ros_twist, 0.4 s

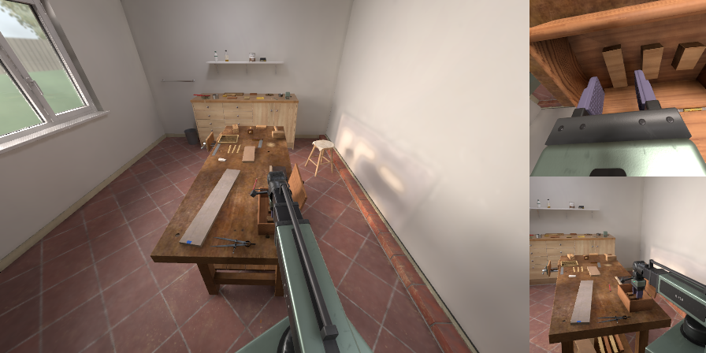R 534 -195 76, 0 0 -100, 91 -43 0, 49. Base. Camera 33 128 687, 72 -39 -57, -47 -88 0

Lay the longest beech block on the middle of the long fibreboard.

twist: {linear: {x: 0.000, y: 0.000, z: -0.097}, angular: {x: 0.00, y: 0.00, z: 0.00}}
gripper: {position: 0.049}
cmd_vel: {linear: {x: 0.000, y: 0.000}, angular: {z: 0.000}}
